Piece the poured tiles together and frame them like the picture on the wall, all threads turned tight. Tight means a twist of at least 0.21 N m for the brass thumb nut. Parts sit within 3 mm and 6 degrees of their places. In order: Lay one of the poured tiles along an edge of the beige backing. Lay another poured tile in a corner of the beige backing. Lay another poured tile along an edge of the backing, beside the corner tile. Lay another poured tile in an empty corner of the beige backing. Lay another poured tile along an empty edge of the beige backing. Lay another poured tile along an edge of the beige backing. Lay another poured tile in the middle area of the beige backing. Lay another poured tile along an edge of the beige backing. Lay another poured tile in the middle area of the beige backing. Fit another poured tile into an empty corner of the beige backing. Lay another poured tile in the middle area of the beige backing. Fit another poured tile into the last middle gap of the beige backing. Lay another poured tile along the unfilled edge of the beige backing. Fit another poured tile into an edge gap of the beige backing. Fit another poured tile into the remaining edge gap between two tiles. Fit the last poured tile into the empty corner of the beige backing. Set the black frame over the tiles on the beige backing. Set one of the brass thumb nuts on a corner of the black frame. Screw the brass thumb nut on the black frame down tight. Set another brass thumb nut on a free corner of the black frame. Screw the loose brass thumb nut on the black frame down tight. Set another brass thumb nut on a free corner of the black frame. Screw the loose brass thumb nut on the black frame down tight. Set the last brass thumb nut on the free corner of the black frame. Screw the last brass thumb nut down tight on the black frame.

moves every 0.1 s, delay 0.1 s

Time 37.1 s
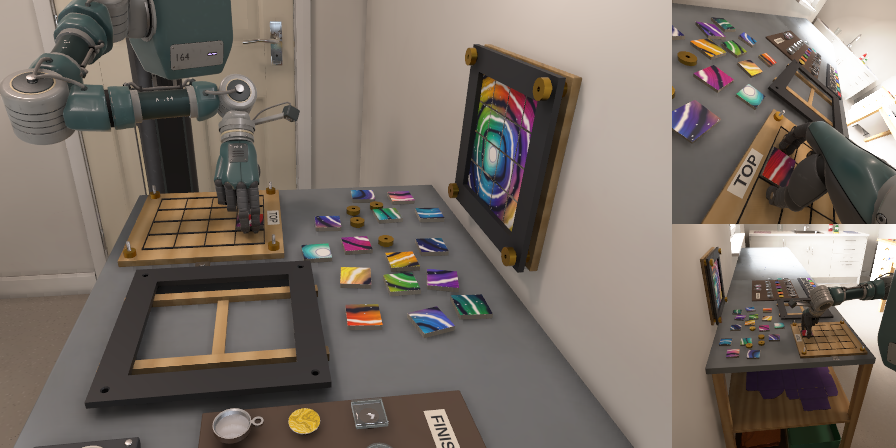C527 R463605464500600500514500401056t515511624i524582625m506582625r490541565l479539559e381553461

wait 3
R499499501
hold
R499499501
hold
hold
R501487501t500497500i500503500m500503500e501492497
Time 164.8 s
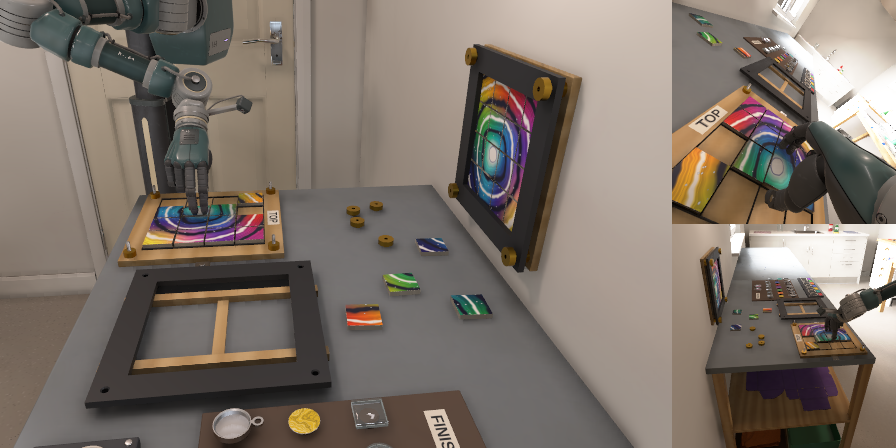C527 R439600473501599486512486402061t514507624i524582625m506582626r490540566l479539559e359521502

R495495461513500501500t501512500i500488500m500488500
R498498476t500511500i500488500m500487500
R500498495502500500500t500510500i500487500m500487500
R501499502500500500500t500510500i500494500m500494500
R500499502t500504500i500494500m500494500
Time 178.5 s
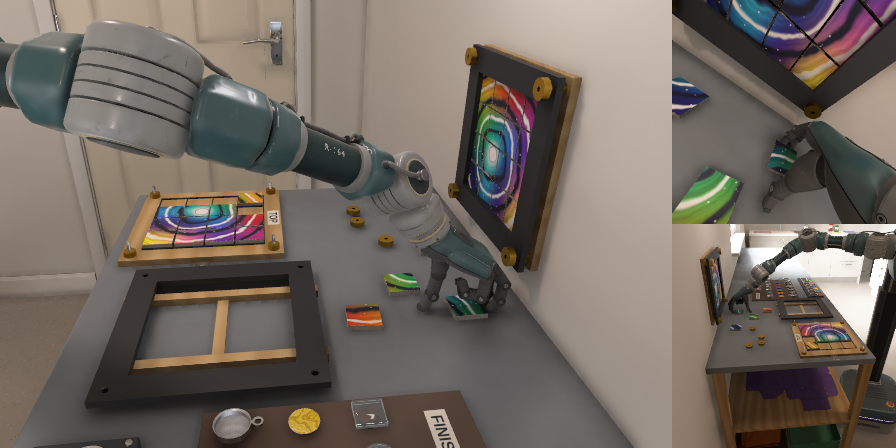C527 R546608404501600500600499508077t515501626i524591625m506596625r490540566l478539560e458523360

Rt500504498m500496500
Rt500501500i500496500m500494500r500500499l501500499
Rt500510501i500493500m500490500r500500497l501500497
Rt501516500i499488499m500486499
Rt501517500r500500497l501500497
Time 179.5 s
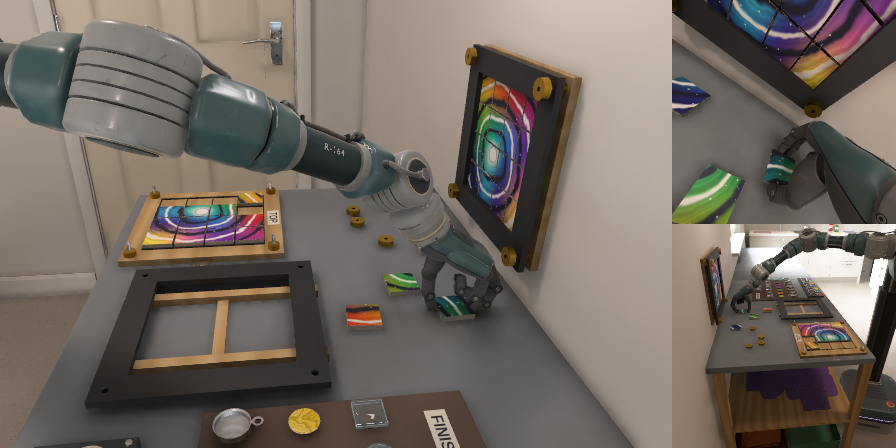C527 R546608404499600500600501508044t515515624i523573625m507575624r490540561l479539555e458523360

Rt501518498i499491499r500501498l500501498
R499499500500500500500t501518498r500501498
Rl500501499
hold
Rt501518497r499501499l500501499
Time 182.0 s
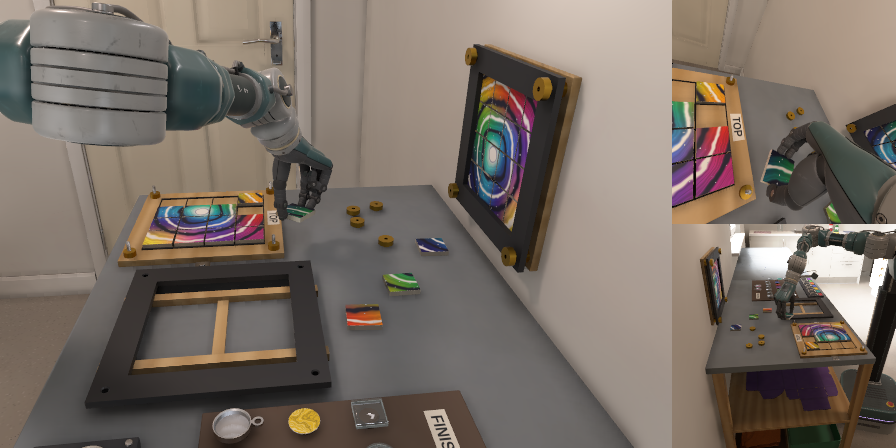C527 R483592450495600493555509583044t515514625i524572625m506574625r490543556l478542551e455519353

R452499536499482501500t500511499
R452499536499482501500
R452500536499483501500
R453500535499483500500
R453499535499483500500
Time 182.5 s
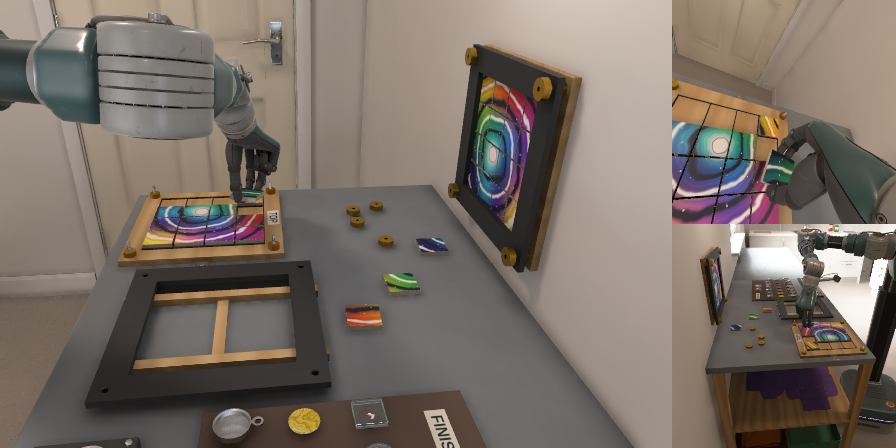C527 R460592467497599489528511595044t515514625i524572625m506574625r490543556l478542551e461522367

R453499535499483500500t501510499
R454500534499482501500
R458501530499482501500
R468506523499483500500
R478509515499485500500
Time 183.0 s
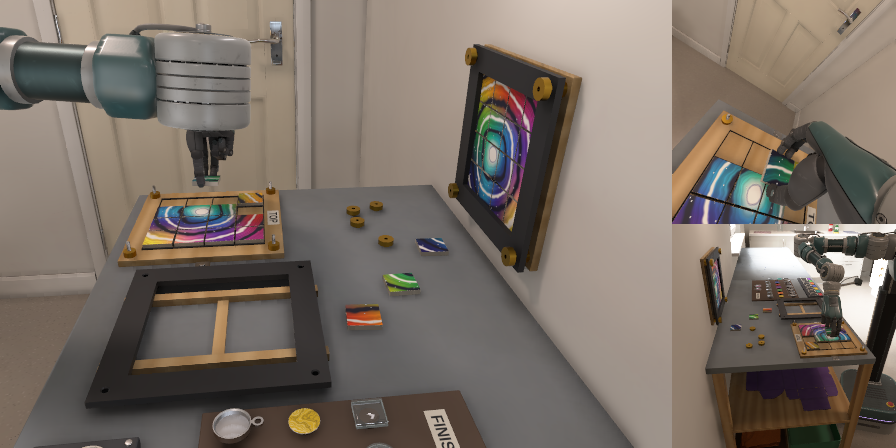C527 R438593483500599487497513599044t516514625i524572625m506574625r490543556l478542551e466526387

R489507507499491500500
hold
hold
hold
hold
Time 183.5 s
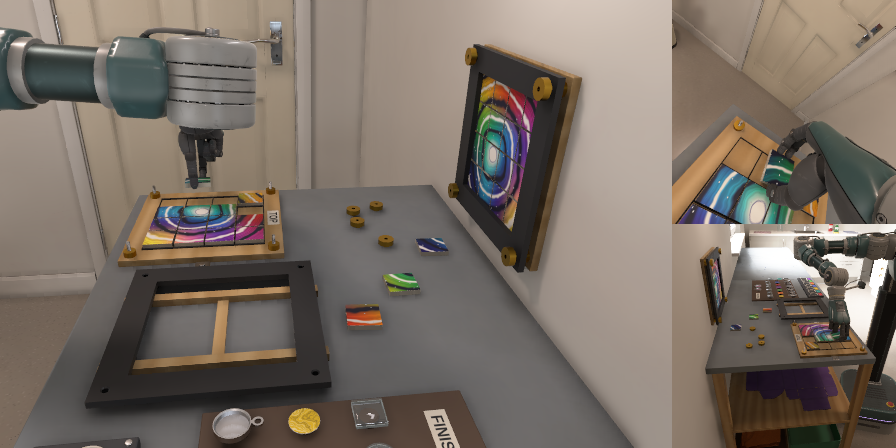C527 R434595486501599485487515598044t516514625i524572625m506574625r490543556l478542551e467528394

hold
R499499498
hold
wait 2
R497503500500505500500
R496507501500509500500
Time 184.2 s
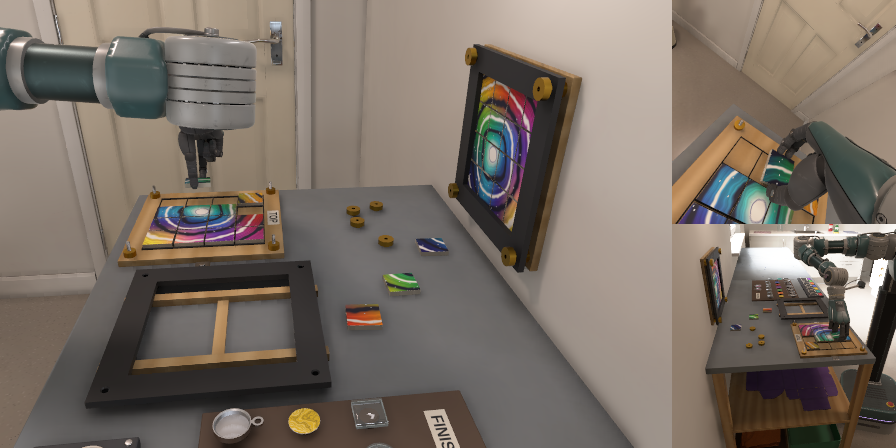C527 R434595486501599485487515598044t516514625i524572625m506574625r490543556l478542551e466528393

R496512501
R498514500500503499500
R499514499
R499513499
R499510500
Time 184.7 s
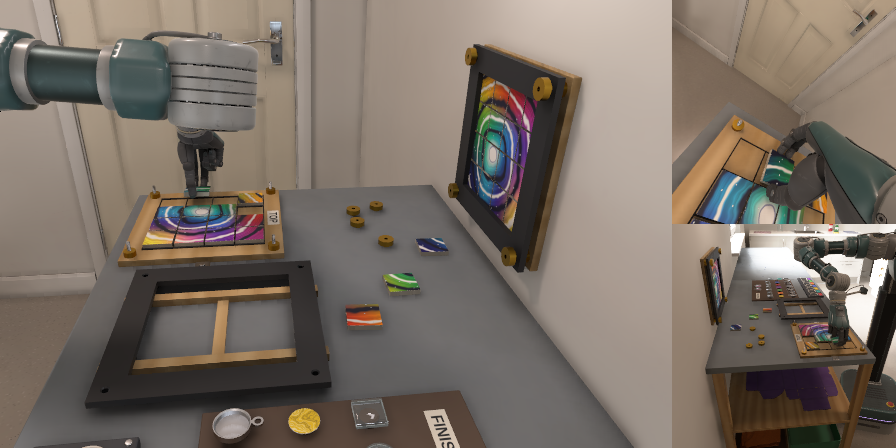C527 R433601486501599485495515599044t516514625i524572625m506574625r490543556l478542551e467529395

R499507500t500508499i499496499m500496498e501498501
Rt500503500i500499500m500499500
Rt500499500i500501500m500501500
Rt500499500i500502500m500502500
Rt500498500i500502500m500502500
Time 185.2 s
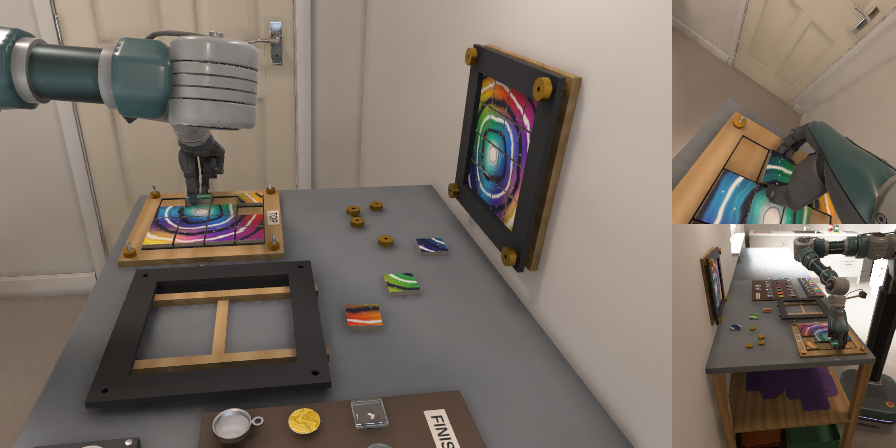C527 R433604486501599485495515599046t516513625i523573625m506574625r490543556l478542551e466529396

Rt500498500i500502500m500503500
Rt500496500i500507500m500506500r500499501l500499501
Rt500498500i500508500m500506500r500499502
Rt500501500r500498506l501498505
Rr500499504l501499504
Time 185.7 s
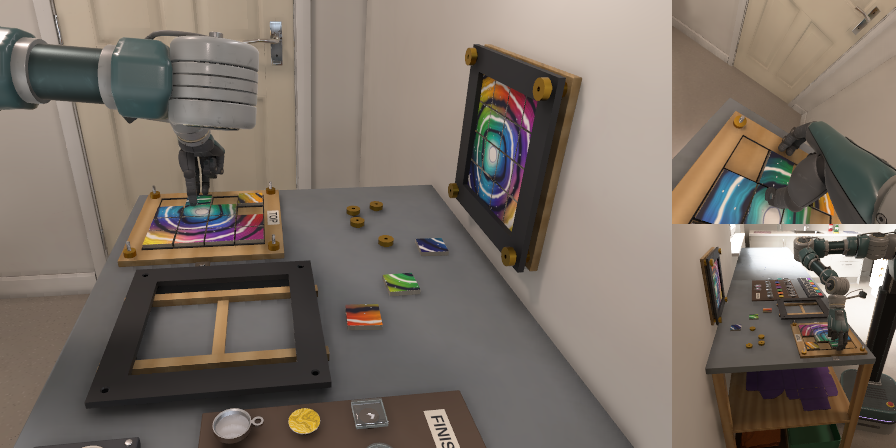C527 R433604486501599485495515599056t515509625i523580625m506581625r490542557l478541551e467529396

Rr500497504
Rr500498503l501499503
Rr500499503
Rr500500502l501499503
Rr500501502l500500502
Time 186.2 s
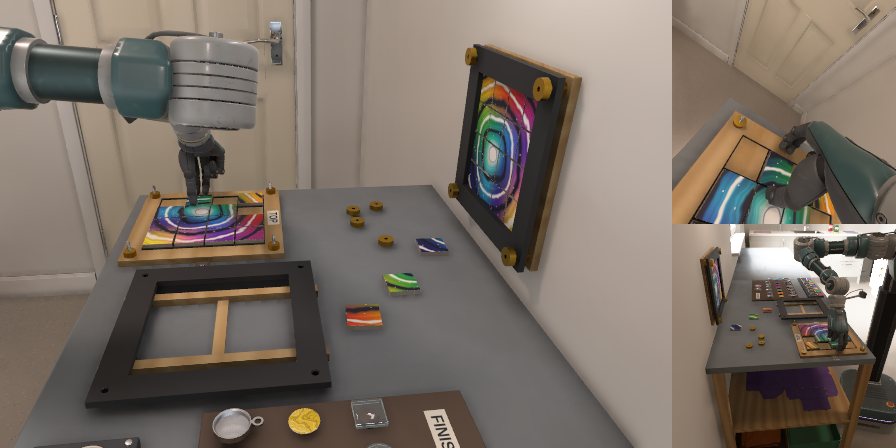C527 R433604486501599485495515599056t516511625i523582625m506582625r490539563l479539557e467529396

hold
R499493499500502500500t499497500i500503500m500503500r500501501
R500481498501505500500
R507472491501509500500r500500501
R517470479502514500500t500499500
R528477467502518500500
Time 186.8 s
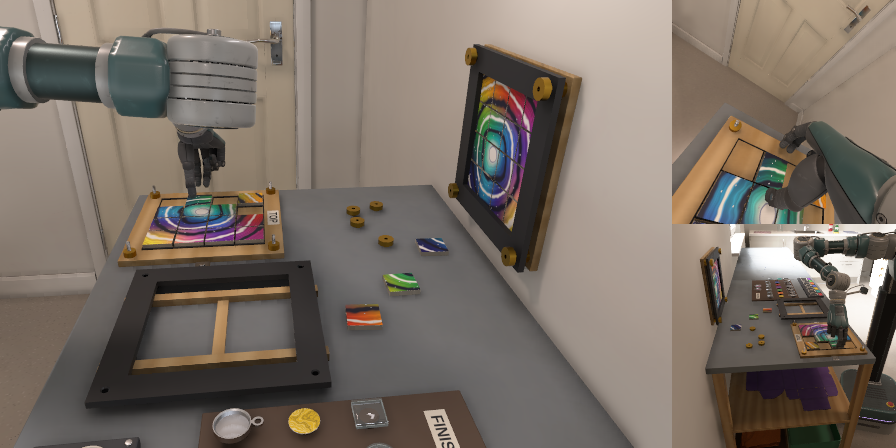C527 R434598485500599486502514599061t515509625i523585625m507585625r490540566l479539559e467528393

R535488460502519500500
R538497457501518500500
R538500456501518500500e484491451
R538500456501519499500e482493452
R538500456502519499500
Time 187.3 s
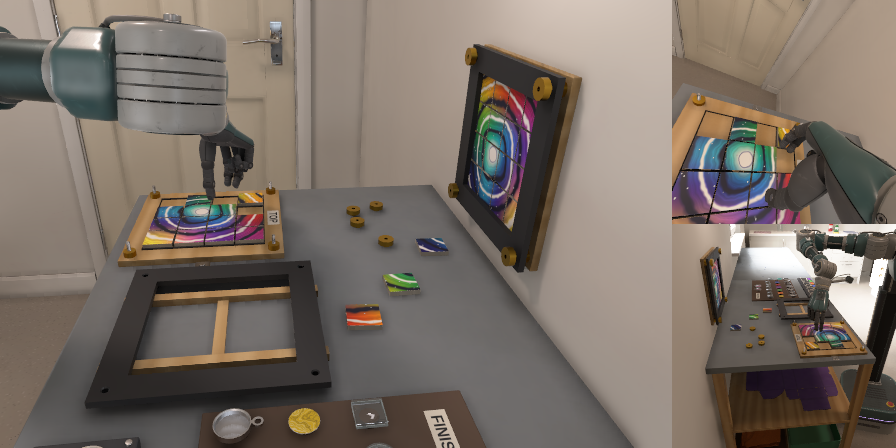C527 R452592467496599490532511594062t515508625i523585625m507585625r490540566l479539559e462522369

R538500456502519499500
R537501455501519499500
R537500455501519499500
R537500456501518499500e478495470
R529500465500526499500e486507482
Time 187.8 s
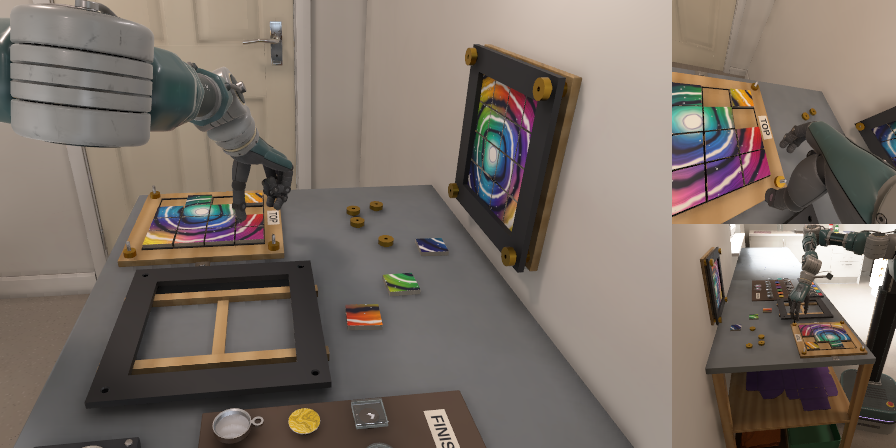C527 R472592445495600494561508579062t515508625i523585625m507585625r490540566l479539559e452518349

R515500482498539498500e502514501
R503500497497550498500e518514522
R499499503497556497500
R499500503497558497500
R498499503497559498500
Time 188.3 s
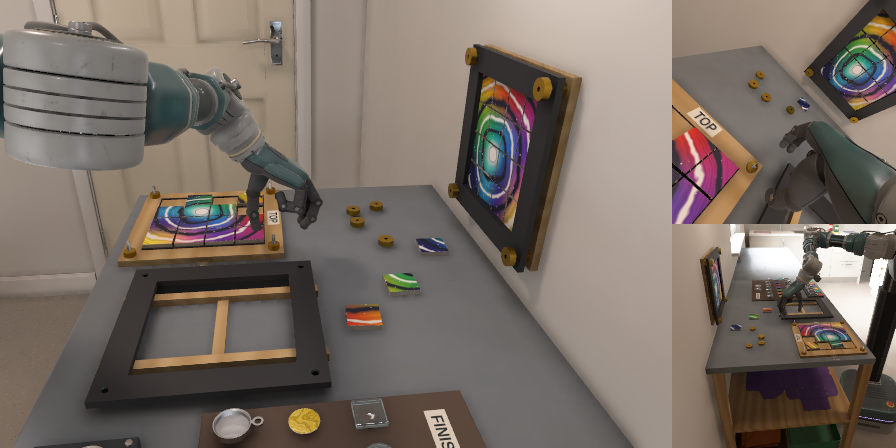C527 R480593436494600496597507521062t515508625i523585625m506585625r490540566l479539559e453522351

R498500502496559498500
R498499502496560498500
R501499498497553498500
R507499490501535499500
R513499480504518499500
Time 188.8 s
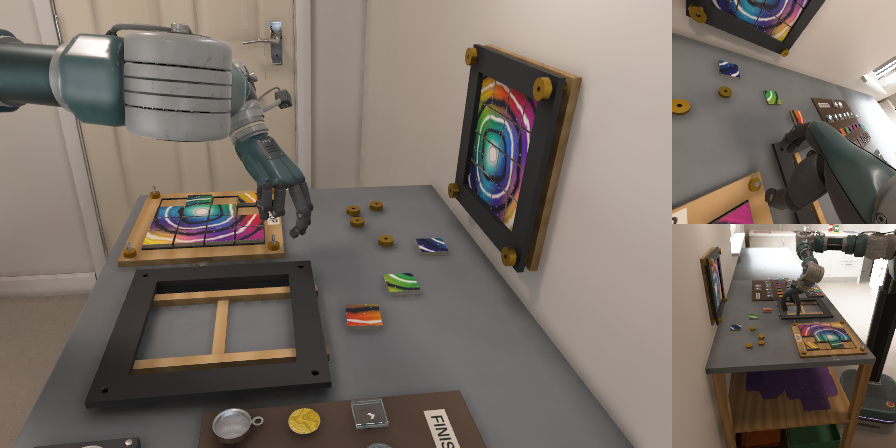C527 R480592436495600497571501430062t515508625i523585625m506585625r490540566l479539559e464525375

R516499475506511499500
R520499473505511499500
R527500467502514499500
R533499460499516499500
R536499455498518499500
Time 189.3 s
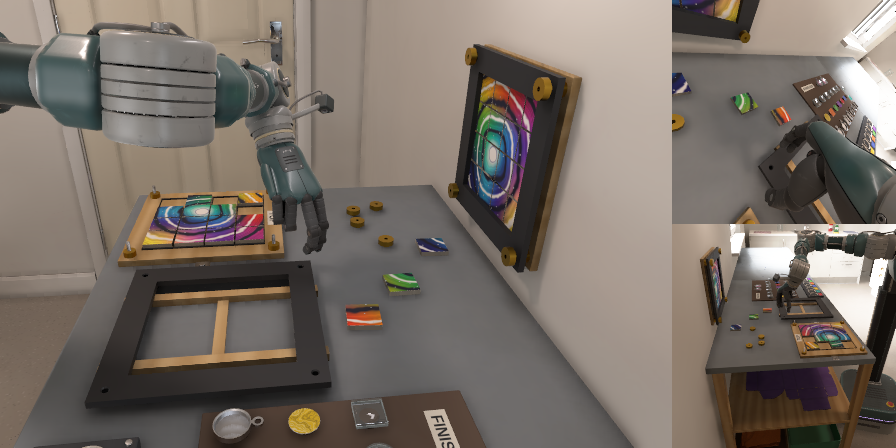C527 R490593424497600505549506413062t515508625i523585625m506585625r490540566l479539559e461524366

R535500455498519499500
R533500456498519499500
R529502462498519499500
R523507470498519499500
R514510481498516499500
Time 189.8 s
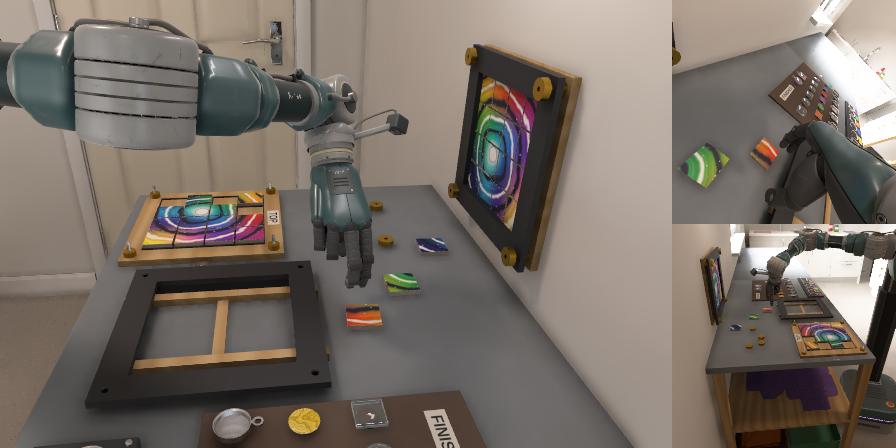C527 R509593403499600502519502402062t515508625i523585625m506585625r490540566l479539559e459522361

R506506492
R500501498499503500500
hold
R499499500
R499501500
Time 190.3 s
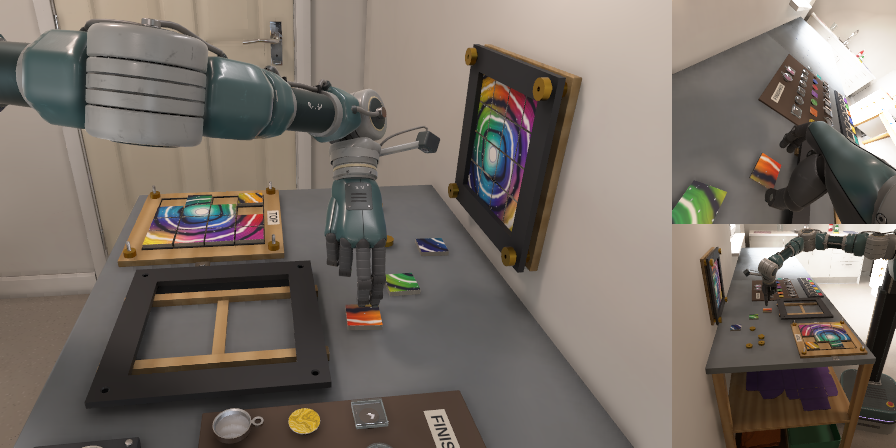C527 R513595398499600500504500400062t515508625i523585625m506585625r490540566l479539559e460523363

R500510500
R500521499500499499500
R500526499
R499525499
R498518500
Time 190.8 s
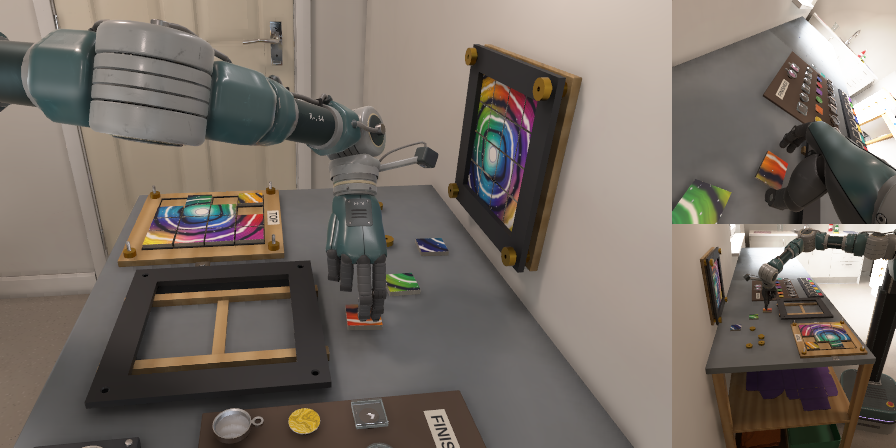C527 R513602398500600500505500400062t515508625i523585625m506585625r490540566l479539559e460523365

R498512500
hold
R499502500
R499501500t500501500i500498500m500499501
Rt500507500i500493500m500493501
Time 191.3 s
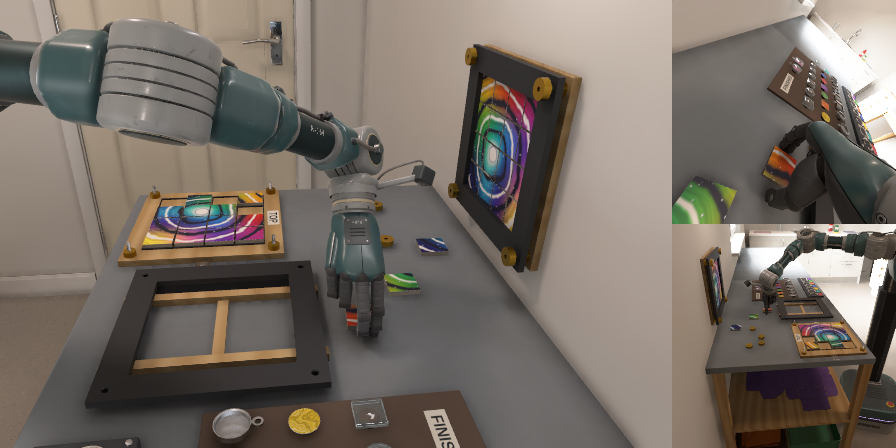C527 R513608398500600500505500400062t515508625i523585625m507585625r490540566l479539559e461523367

Rt500506500
Ri500498500m500497500r500501499
Rt501510499i500496500m500493499r500500497l500501498
Rt501516497i500493499m499490498l501500497
Rt501517497i500491499m499490499r500500497l501501497
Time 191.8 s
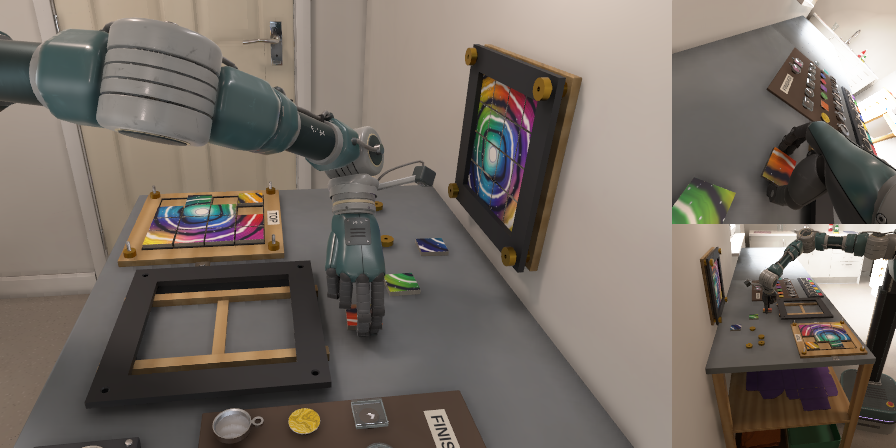C527 R513608397500600500505500400050t515515625i523579625m507581625r490540565l479539559e461523367

Rt500514498i499489499m500491499r500500497l501501498
Rt500514498i499489499m500490499r500500497l500500498
Rr500500497l500500498
Rt501516497r500500497l500500498
Rt501515497m500492498l500501498
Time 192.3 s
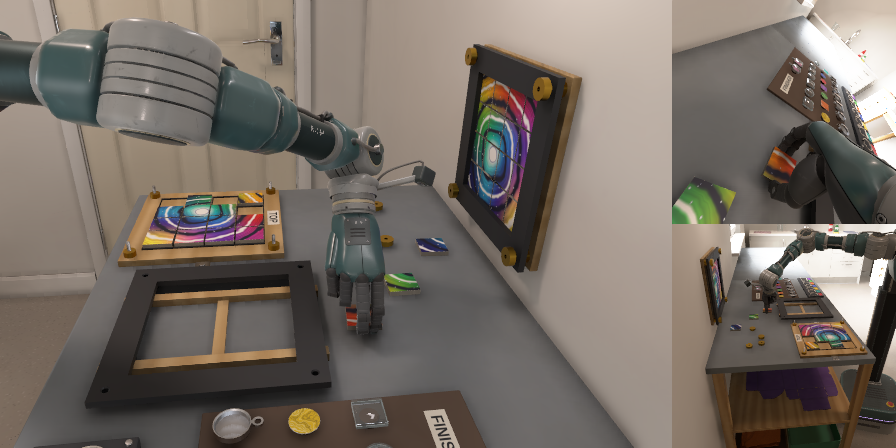C527 R513608397500600500505499400043t515519624i523577625m506577625r490540560l479540555e461523368

R499497501501499500500t501514497i499492499r500501498l500501498
R499486501501495500500l500501498
R497473504501491500500m500493499r499501498
R491464510502485500500l500501499
R486465519502481500500i500492499r499501499
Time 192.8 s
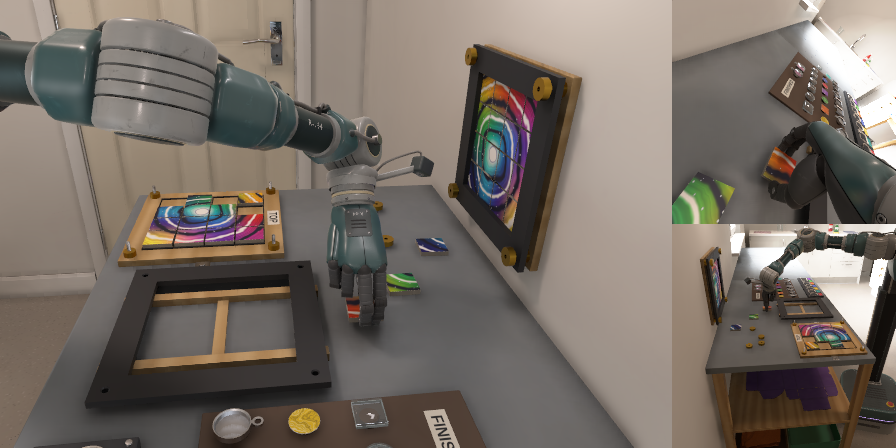C527 R513603398500600500511500401043t515518624i523577625m507577625r490541557l478541552e460522365

R480474528502479500500e496501491
R476485536502479500500
R474493541502479500500t501514498i499493499r500502499
R474497542501480501500
R473499542501480501500
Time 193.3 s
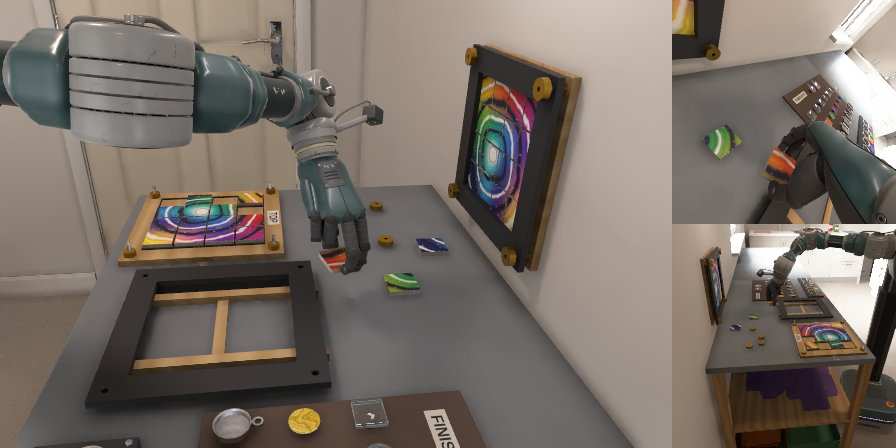C527 R503592412499600504545504411043t515518624i524577625m507577625r490542556l478542551e458522360

R473500541502480501500
R473499541502479501500
R473499541502479501500t502513498
R473499542502479502500
R473499542501479502500
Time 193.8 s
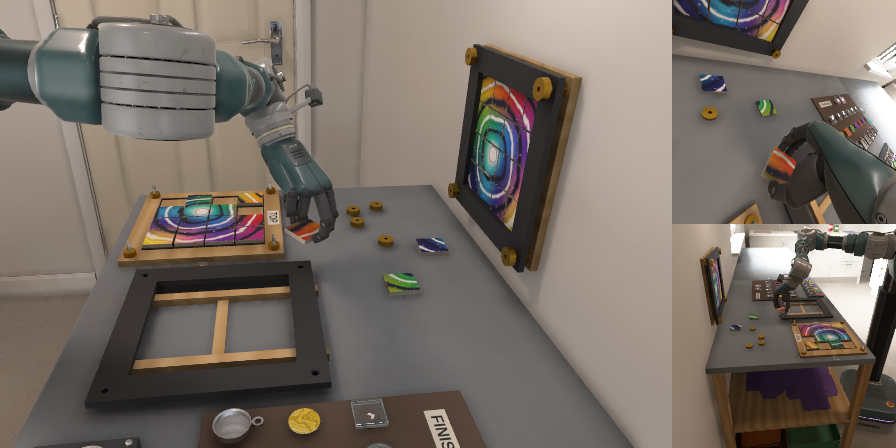C527 R490592433495600505573507432043t515518624i524577625m507577625r490543556l478542551e462523368

R474499541501479501500m499494498
R473499541501480501500
R473499541501480501500
R473499541501479502500
R473499541501479502500
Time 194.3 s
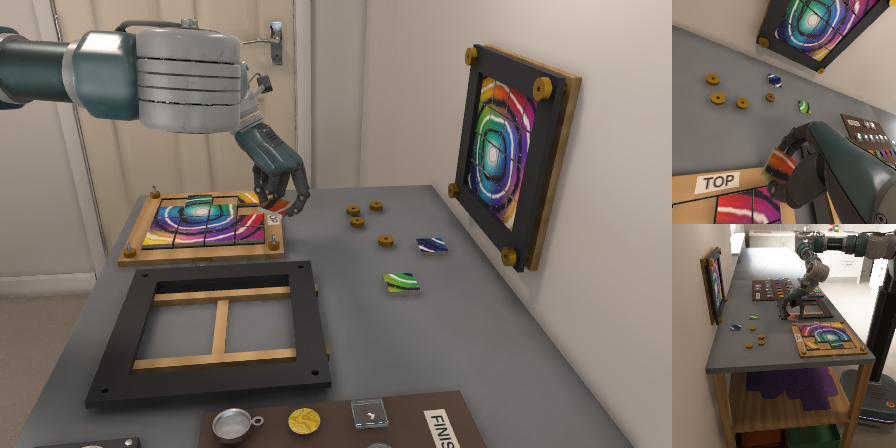C527 R476592454491600504592510462043t516518624i523577625m506576625r490543556l478542551e465525380

R474498540501479502500t500514498
R476498538501480501500
R479501533501480501500
R484507524501479502500
R489509515501482502500
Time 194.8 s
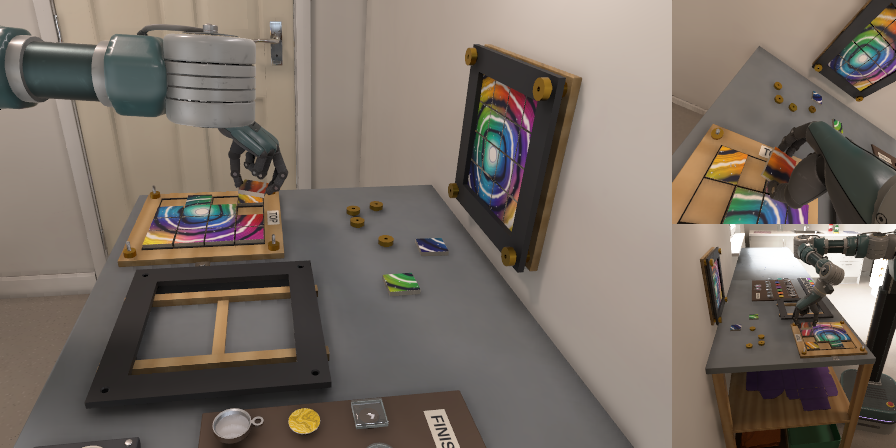C527 R464592473487599501599513497043t516518624i523577625m506576625r490543556l478542551e467527394

R495506506500490501500
hold
hold
hold
R500510497501499500500
R501519496501497500500
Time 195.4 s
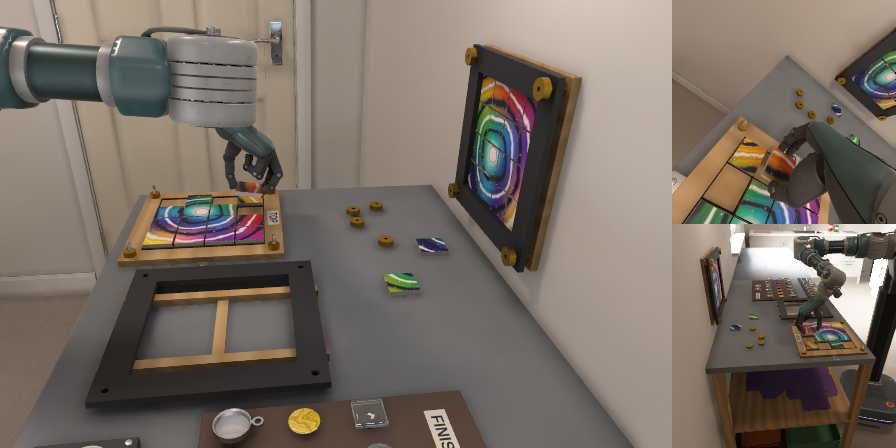C527 R461594477485599498598515513043t516518624i523577625m506576625r490543556l478542551e467528395

R501522496
R500517499
R499512500
R498508500t500510498i500495499m500495499
Rt500503500i500498500m500498500
